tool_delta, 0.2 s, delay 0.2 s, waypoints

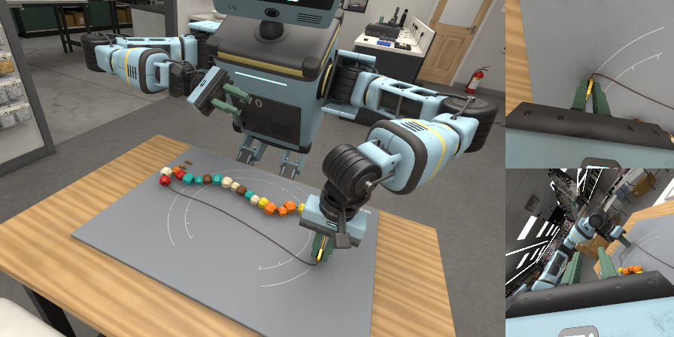R -4 232 598, 75 -1 -66, -50 64 -58, 31. L 193 446 372, 2 100 1, -91 1 41, 12. Base. Camera 475, 6 56 83, 99 -11 0

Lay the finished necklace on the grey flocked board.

R500500500500502500500 L501495512500500500488 B500500500
